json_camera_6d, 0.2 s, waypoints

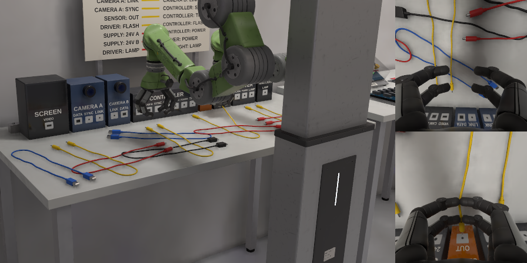R 82 -98 2006, -3 95 31, -83 15 -53, 0, tips 18 -9 131, 18 5 131, -18 8 130, -18 -9 130. L -138 -54 1696, -2 95 30, -81 16 -57, 40, tips 18 28 130, 18 -27 130, -18 -27 130, -18 27 130. Base. Camera 551, 2 -95 -30
{"right": {"position": [0.082, -0.098, 2.006], "rotation": [0.551, 0.269, -0.790, -0.834, 0.146, -0.532], "gripper": 0.000, "thumb": [0.018, -0.009, 0.131], "index": [0.018, 0.005, 0.131], "middle": [-0.018, 0.008, 0.130], "ring": [-0.018, -0.009, 0.130]}, "left": {"position": [-0.138, -0.054, 1.696], "rotation": [0.590, 0.257, -0.765, -0.807, 0.163, -0.568], "gripper": 0.040, "thumb": [0.018, 0.028, 0.130], "index": [0.018, -0.027, 0.130], "middle": [-0.018, -0.027, 0.130], "ring": [-0.018, 0.027, 0.130]}, "base": [0.000, 0.000, 0.000]}

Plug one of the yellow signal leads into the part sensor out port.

{"right": {"position": [0.077, -0.097, 2.015], "rotation": [0.552, 0.273, -0.788, -0.834, 0.149, -0.532], "gripper": 0.000, "thumb": [0.018, -0.005, 0.129], "index": [0.018, -0.002, 0.128], "middle": [-0.018, 0.004, 0.128], "ring": [-0.018, -0.005, 0.128]}, "left": {"position": [-0.139, -0.054, 1.697], "rotation": [0.590, 0.256, -0.765, -0.807, 0.163, -0.568], "gripper": 0.040, "thumb": [0.018, 0.028, 0.130], "index": [0.018, -0.028, 0.130], "middle": [-0.018, -0.028, 0.130], "ring": [-0.018, 0.028, 0.130]}, "base": [0.001, 0.000, 0.000]}
